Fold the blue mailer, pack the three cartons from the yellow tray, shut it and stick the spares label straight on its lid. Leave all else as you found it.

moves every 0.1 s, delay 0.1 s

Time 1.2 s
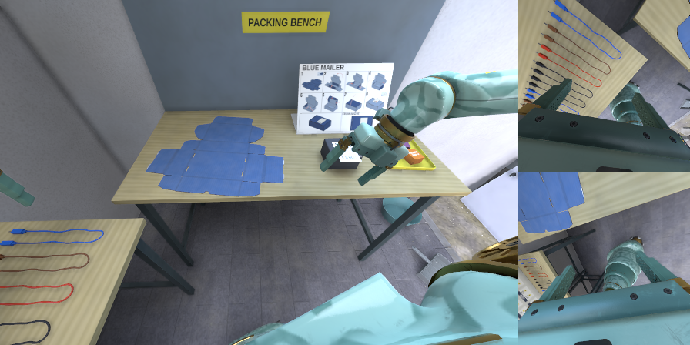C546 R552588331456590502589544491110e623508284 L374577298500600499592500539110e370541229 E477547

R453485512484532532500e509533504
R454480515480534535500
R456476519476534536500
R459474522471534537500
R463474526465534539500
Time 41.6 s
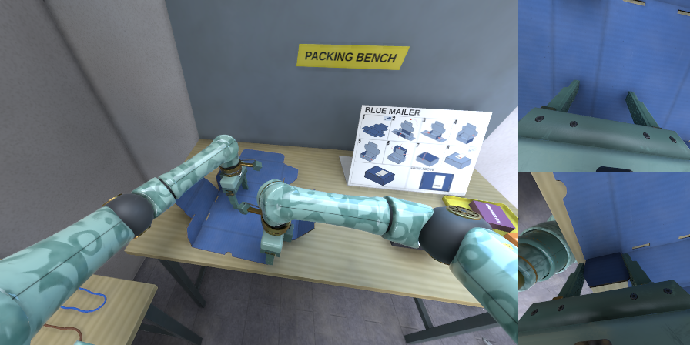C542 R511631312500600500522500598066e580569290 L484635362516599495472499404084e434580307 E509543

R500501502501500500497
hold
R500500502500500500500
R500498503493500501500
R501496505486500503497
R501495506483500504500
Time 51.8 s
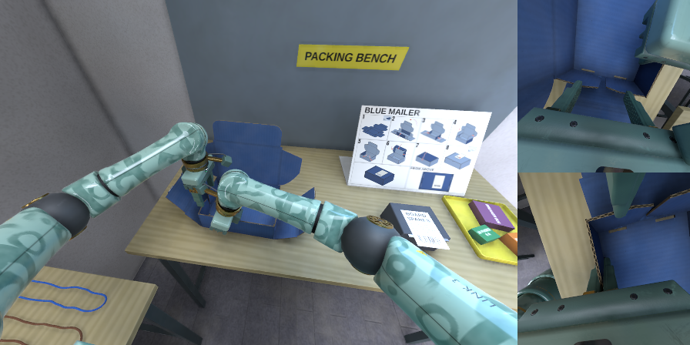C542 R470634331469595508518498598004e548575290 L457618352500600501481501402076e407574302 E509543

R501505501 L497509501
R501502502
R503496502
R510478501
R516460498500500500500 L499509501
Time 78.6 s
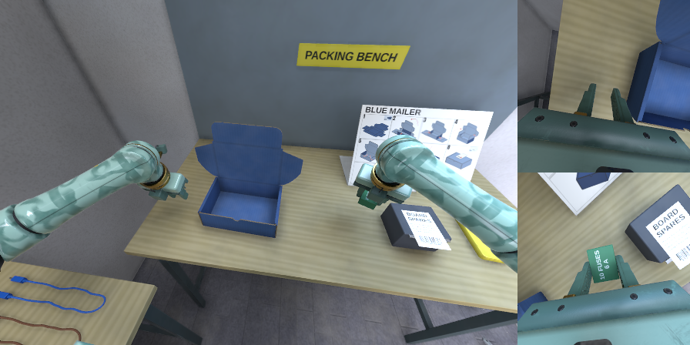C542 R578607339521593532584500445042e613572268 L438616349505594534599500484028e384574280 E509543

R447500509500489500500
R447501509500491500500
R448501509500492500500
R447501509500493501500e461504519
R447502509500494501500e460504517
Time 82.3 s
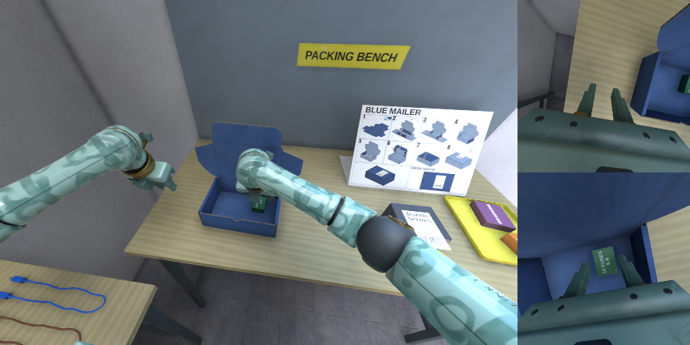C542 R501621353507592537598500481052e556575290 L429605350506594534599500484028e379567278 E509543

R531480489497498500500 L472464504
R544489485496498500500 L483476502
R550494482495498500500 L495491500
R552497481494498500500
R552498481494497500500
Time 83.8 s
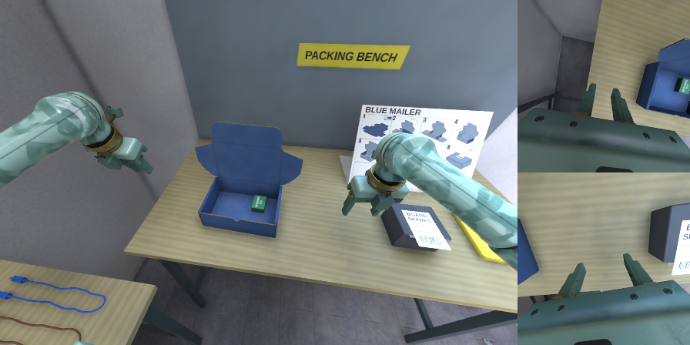C542 R573609327501600507600499499069e615571267 L418591352506594534599500484028e374558276 E509543

R530500488
R511500496498499500500
hold
hold
hold
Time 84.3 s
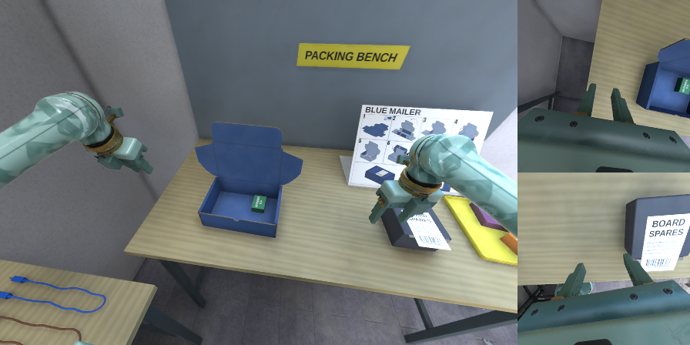C542 R587609321500600498600500503069e621568260 L418591352506594534599500484028e374558276 E509543

B503498500
B508496501
B513493502
B518491502
B521489502
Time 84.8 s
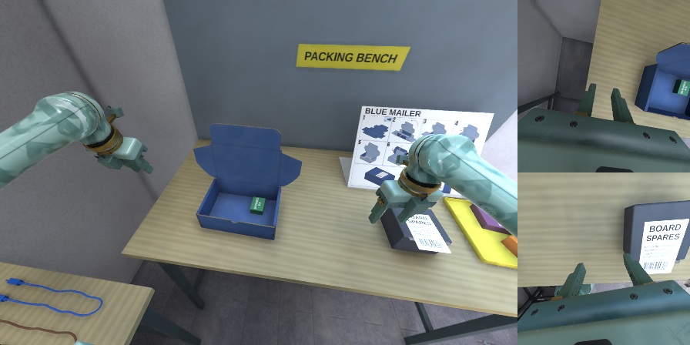C542 R587609322500600498600500503069e621568261 L418590352506594534599500484028e375558277 E509543

B524488502
B525487503
B525487503
B523487502
B520489502
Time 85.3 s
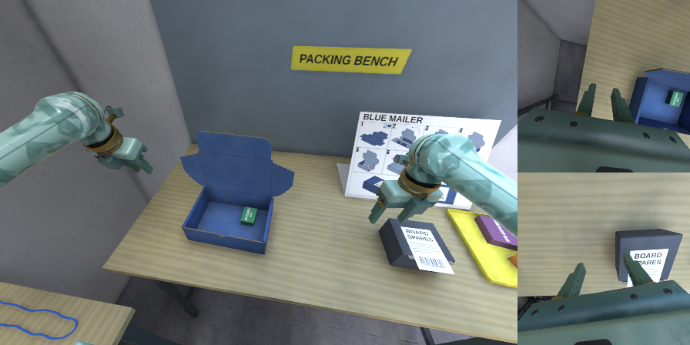C542 R587609321500600498600500503069e621568260 L418591352506594534599500484028e374558276 E509543

B517491502
B512494501
B507497501
hold
hold
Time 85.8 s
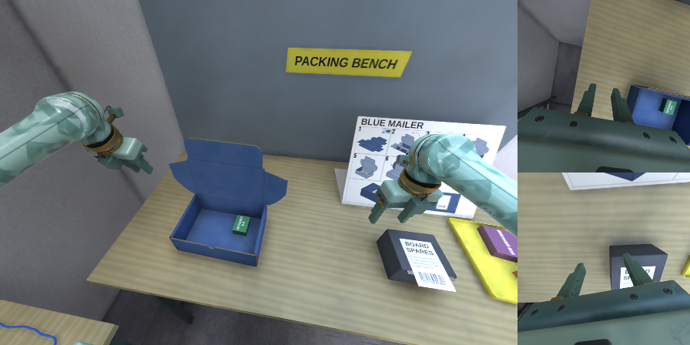C542 R586610321500600498600500503069e621568260 L418591352506594534599500484028e374558276 E509543

hold
hold
hold
R519490495
R537482490499499500500
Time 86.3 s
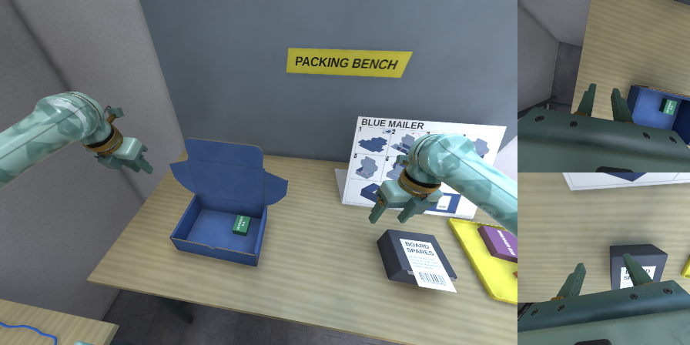C542 R587609322500600498600500503069e621568260 L418591352506594534599500484028e374558276 E509543

R546482487498499500500
R547488487
R547495487499500500500e512495478
R547502485
R547507484
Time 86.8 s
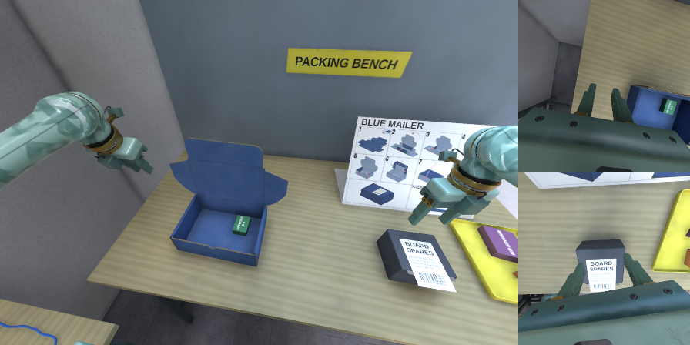C542 R609603316500600496600500504069e630561249 L418591352506594534599500484028e374558276 E509543

R548508484500499499500
R548509485
R548509485
R548508483499500499500
R547508482
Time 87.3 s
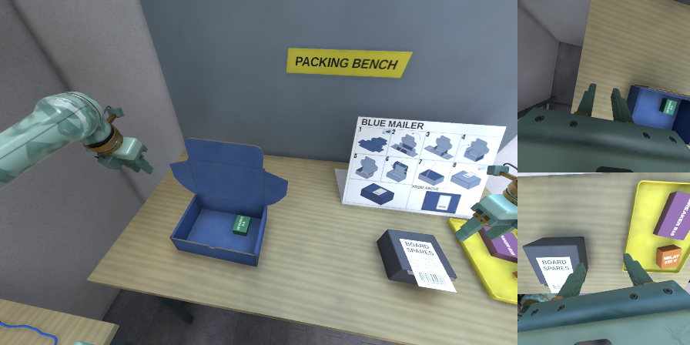C542 R635607307500600495600500505069e634560238 L418591352506594534599500484028e374558276 E509543

R546508482
R546508481
R545507481
R547508480
R546508480499499499500
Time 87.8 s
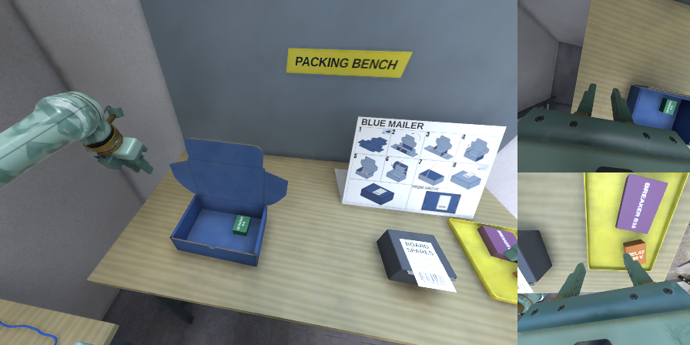C542 R660612297500600494600500505069e635558232 L418591352506594534599500484028e374558276 E509543

R543508481
R526504489
hold
hold
hold
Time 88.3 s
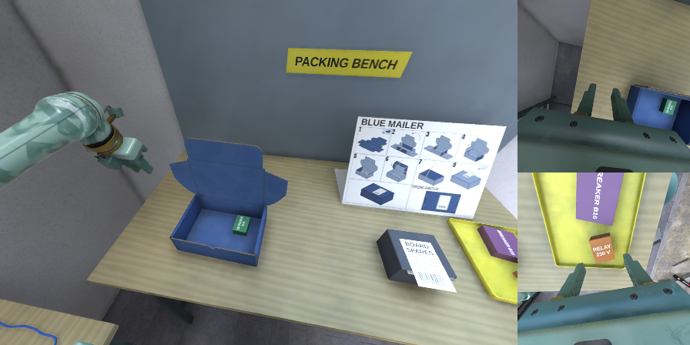C542 R677615290500600493600500506069e635559235 L418591352506594534599500484028e374558276 E509543

hold
R500500500
R500509500
R500525500500501500500
R500533500
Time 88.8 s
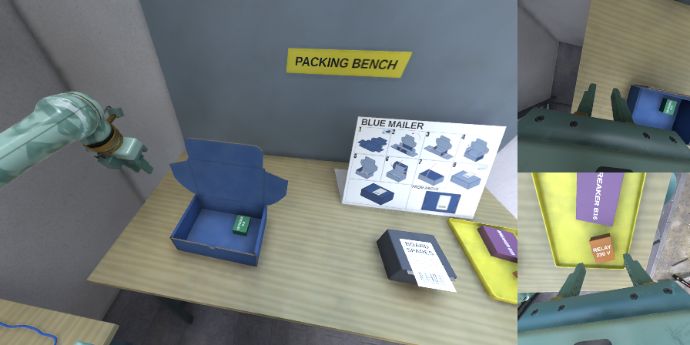C542 R677615290501600493600500506069e635559235 L418591352506594534599500484028e374558276 E509543

R501530499500501500500
R500524499
R499523500
R500518500
hold
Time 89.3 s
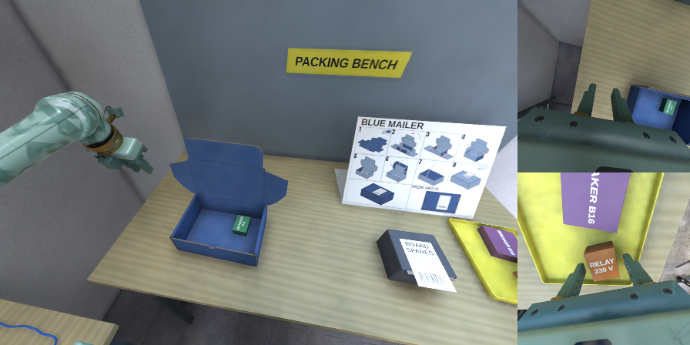C542 R677631290500600493600500504069e632565238 L418591352506594534599500484028e374558276 E509543

hold
hold
hold
R500500500500500500497
R500500500500500500496
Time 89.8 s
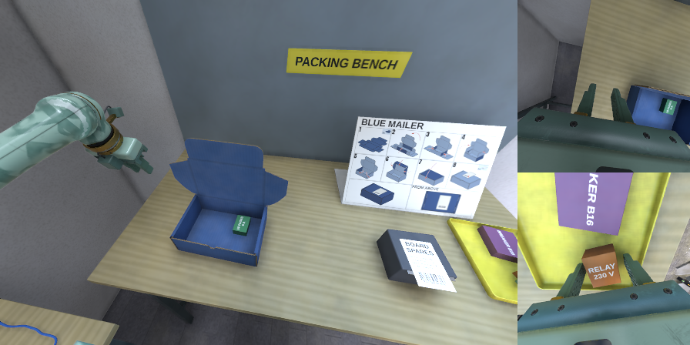C542 R677633290501600493600500504069e631566239 L418591352506594534599500484028e374558276 E509543

hold
R500499499500500500497
hold
R500500500500500500497
R500500500
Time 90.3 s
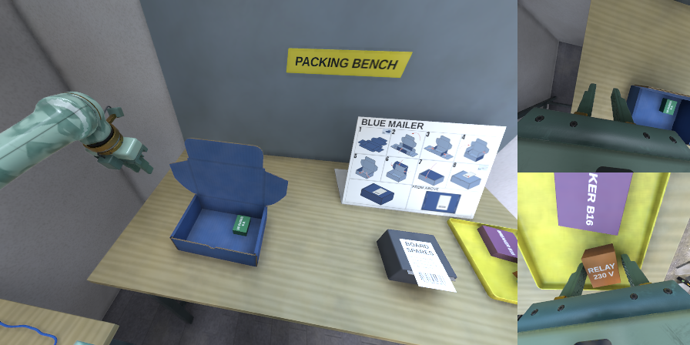C542 R677634290501600493600500504062e631566239 L418591352506594534599500484028e374558276 E509543

R500499500500500500497
hold
R500499499500500500497
hold
R500500500500500500497
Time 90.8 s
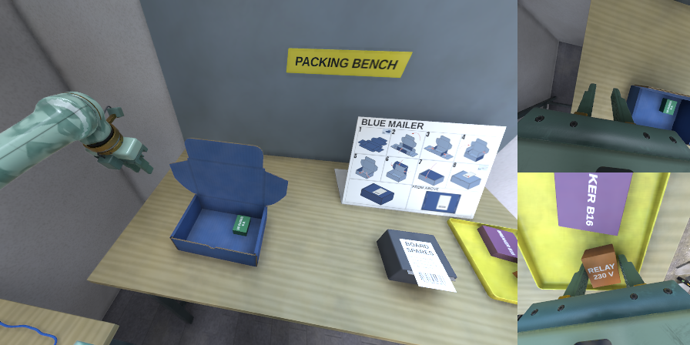C542 R677633290501600493600500504053e631566239 L418591352506594534599500484028e374558276 E509543

hold
R499500500500500500497
hold
R500500499500500500497
hold
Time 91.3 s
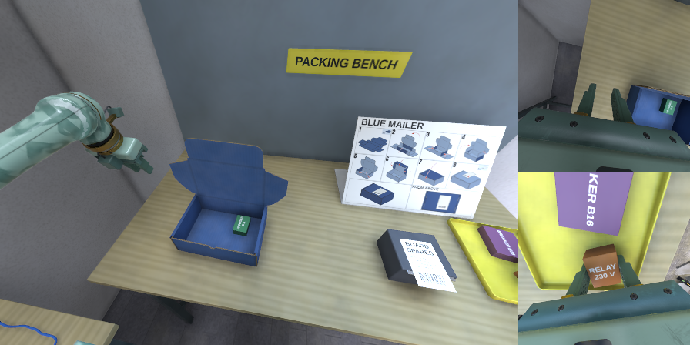C542 R677634290501600493600500504047e631566239 L418591352506594534599500484028e374558276 E509543

hold
hold
hold
R500481500
R499462500
R497455500
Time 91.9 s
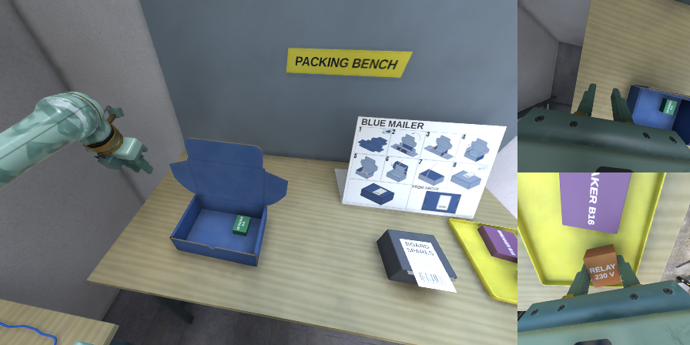C542 R677628290501600492600500504045e632565238 L418591352506594534599500484028e374558276 E509543

R492460502
R477472508
R462485514
R453492517
R451494518500500501500
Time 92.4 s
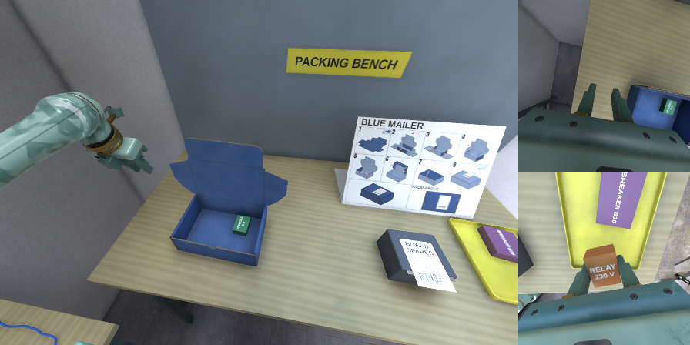C542 R666614294501600493600499504045e635559232 L418591352506594534599500484028e374558276 E509543

R449495518
R448496518
R449496518
R448495518
R448496514e494509515
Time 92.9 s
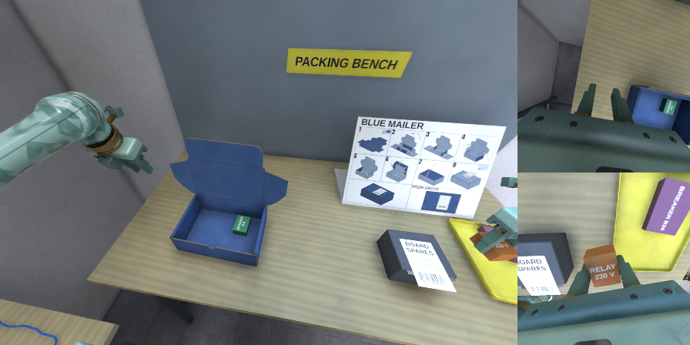C542 R639611304501600493600499504045e634560235 L418591352506594534599500484028e374558276 E509543

R448496510
R447497506
R446498503
R447499501
R446498501
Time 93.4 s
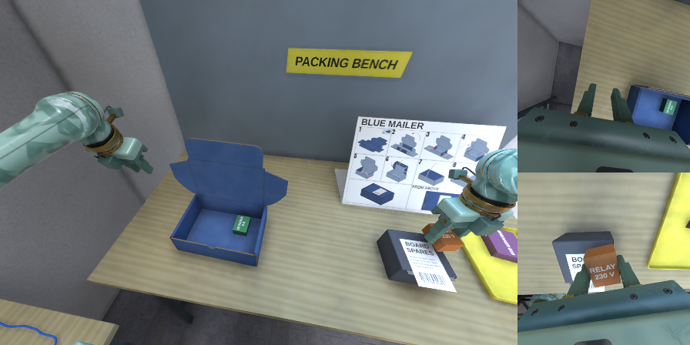C542 R613610308501600493600499504045e632563242 L418591352506594534599500484028e374558276 E509543

R446498501e489507522
R446498501e486508525
R446498501e485506527
R446498501e483504529
R446499501499500501500e480504530
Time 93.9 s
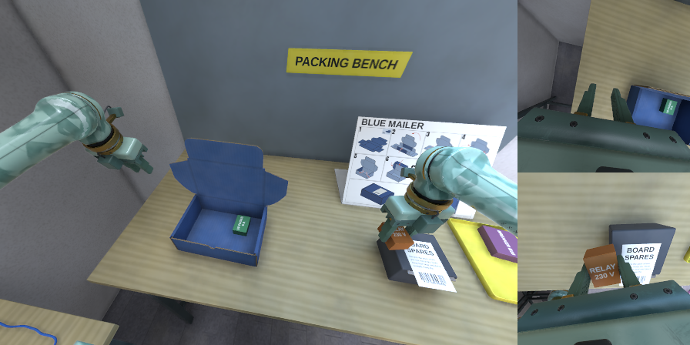C542 R584609309501600493600499504045e626566254 L418590352506594534599500484028e374558276 E509543

R446498501e477503531
R446498501e475502531
R446498501500501501500e472502531
R446499502500502501500e468502531
R446500503500504501500e465501529
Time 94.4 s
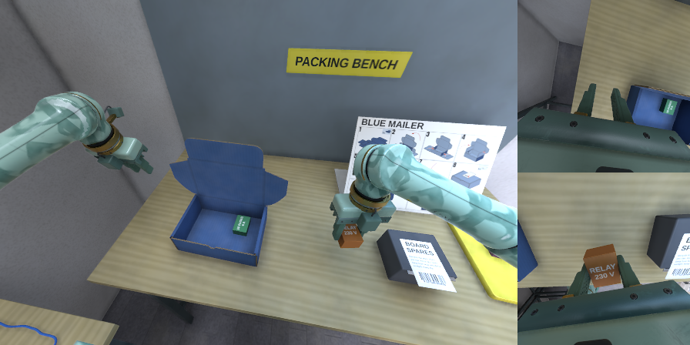C542 R553609310501600493600499503045e612567271 L418591352506594534599500484028e374558276 E509543

R447501504500505501500e463501527
R447501504500505501500e460501525
R447502504500506501500e458502523
R447501504500506501500e456501520
R447502504500506500500e454500517
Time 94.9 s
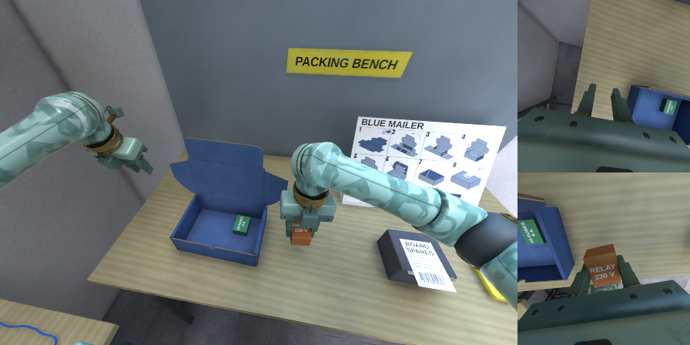C542 R524610312500600492600500494045e592567286 L418591352506594534599500484028e374557276 E509543

R447501505500505500500e453500513
R447501505500505501500e452500510
R447502505501506501500e451500507
R447502504501506501500e450499503
R450501504500505501500e452498500
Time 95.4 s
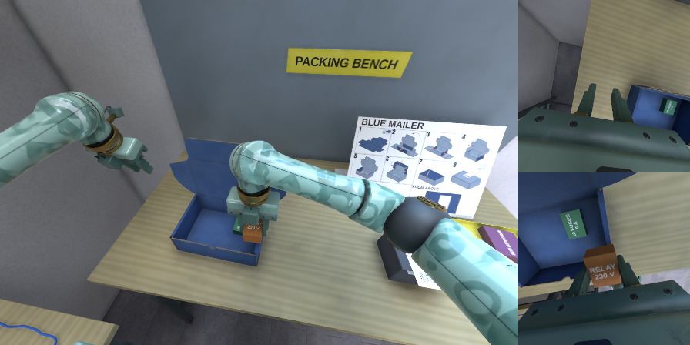C542 R498611314500600492599499484045e565567293 L418591352506594534599500484028e375558276 E509543

R470500503500503501500
R490500501
R500500501501501501500
hold
R500503500
